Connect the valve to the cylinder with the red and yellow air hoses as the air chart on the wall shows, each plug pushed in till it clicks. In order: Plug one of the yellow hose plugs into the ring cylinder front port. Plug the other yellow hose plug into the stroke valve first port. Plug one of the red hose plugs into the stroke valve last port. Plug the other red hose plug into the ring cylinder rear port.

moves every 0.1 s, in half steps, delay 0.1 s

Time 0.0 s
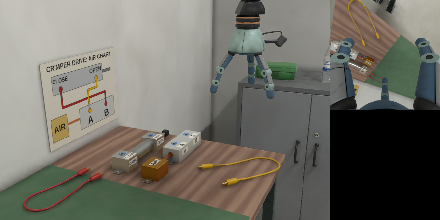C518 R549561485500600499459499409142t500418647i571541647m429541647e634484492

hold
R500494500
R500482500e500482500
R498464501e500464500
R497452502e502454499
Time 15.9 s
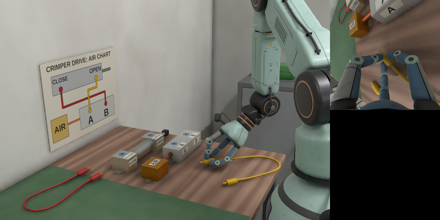C518 R532630528433573484570569518013t500487643i514505644m485506645e571500517

R521476537510490464500
R519472541512490463500
R513470543512490463500
R508468549511490466500
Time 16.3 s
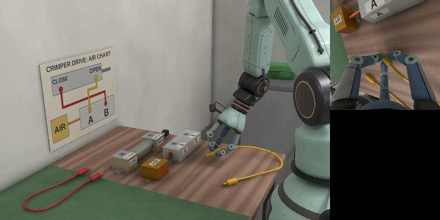C518 R537625536456589486584546529013t500487643i514505644m485506645e567491508

R497466555513490465500i493499497
R488464560513490465500
R475460565516490465500
R463458569516492465500
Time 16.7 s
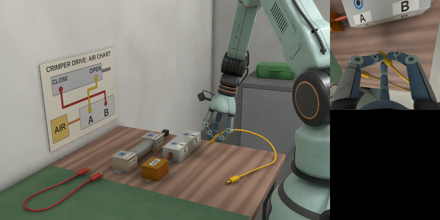C518 R535617549481598493590520539013t500487643i514506644m485506645e560487502

R448460570516494468500
R435462570514494469500
R423468564514496472500
R414476556515496473500
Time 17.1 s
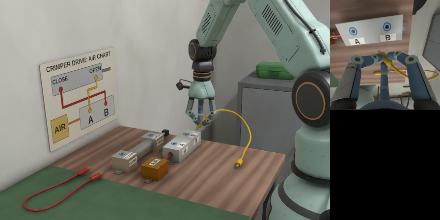C518 R522609564503600503590496543013t500487643i514506645m485506645e550492502

R407484547515496473500
R401492539515498471500
R400504527517498469500
R401514513518498468500
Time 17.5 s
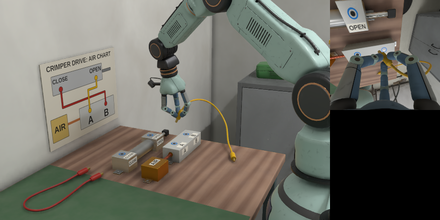C518 R502606573525596514586472544013t500487643i514506645m485506645e534507504

R407522501520496467500
R418528492520496470500
R436530486518498471500
R451528482516498475500
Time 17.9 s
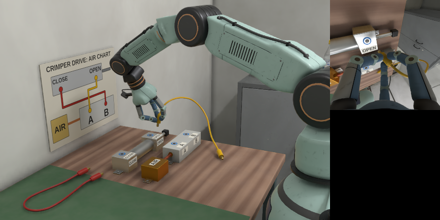C518 R485612572546585527575447539013t500487643i514506645m485506645e517529501

R463522485513496480500
R476516488509498485500
R489510493
hold
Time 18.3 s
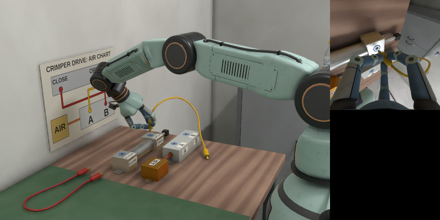C518 R479615569554577533568437536013t500487643i514506645m485506645e511541499

R500500500
hold
hold
hold
R500500500502500499500
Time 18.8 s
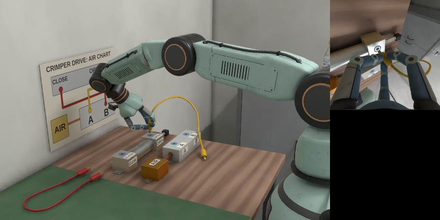C518 R479615569554577533568437537013t500487643i514506645m485506645e511541499

R500504500506500498500
R499508498508500497500
R499508498
R500508500
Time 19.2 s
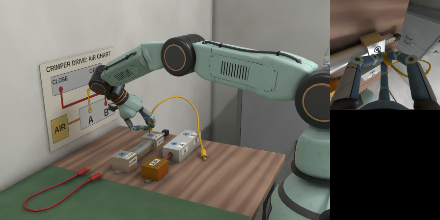C518 R479616569555575536567434534013t500487643i514506645m485506645e510542498

R501506502
R500506500m508499497
R500506500
R500506500
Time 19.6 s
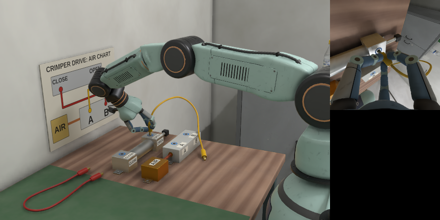C518 R479618569555575536567434534013t500487643i514506645m485506645e510543498

R500506500
R500506500
R500508500
R500508500
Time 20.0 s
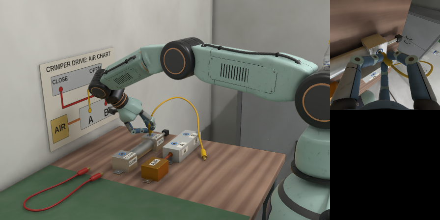C518 R479619569555575536567434534013t500487643i514506645m486507645e510544498

Ri492498497m508497496
R500500500
hold
hold
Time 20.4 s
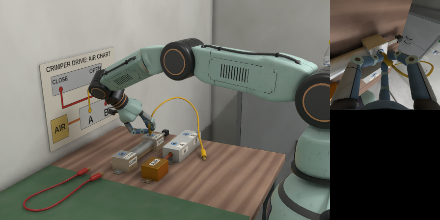C518 R479619569555575536567434534013t500487643i514506645m486507645e510544498

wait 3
Rt500502499i490497495m510496495
R499502498t500504498i487495493m513494493
R499504498i486495493m514494493
R500506500
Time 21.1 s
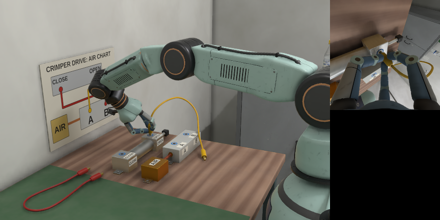C518 R479619569555575536567434534012t500489642i514506644m486506645e510544498

R498508501m514494493
R498510501
hold
hold
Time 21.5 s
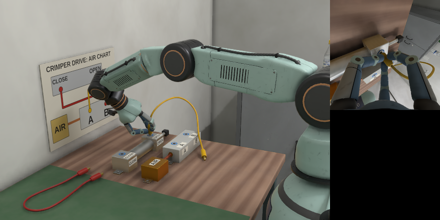C518 R479620569556575536567434534012t500489642i514506644m486506645e510545498

Rm515494492
hold
R501504502t500505498i484494492m518493490
R501508502t500509495i479491487m523490485
R500512503t500509495i478490487
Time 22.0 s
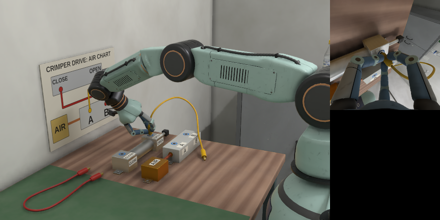C518 R479620569555575536567434534011t500490642i514506644m486506644e510545498

R500514503i478490486m523489485
R501518502i477490486
R501520502t500507496
R501522502
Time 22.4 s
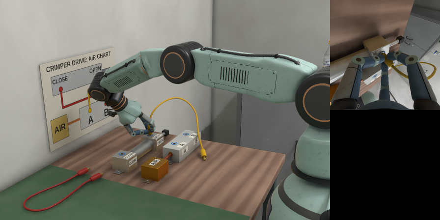C518 R479621569555575536567434534010t500491641i514506644m487507644e510547498

Rt500507496i478489486m521488486
hold
hold
hold
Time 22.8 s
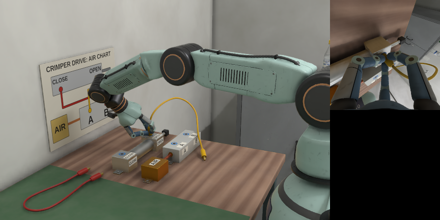C518 R479622569555575536567434534009t500492641i514506644m487507644e510548498

R502506503
R502500503
R501496502
R501492502t500508495
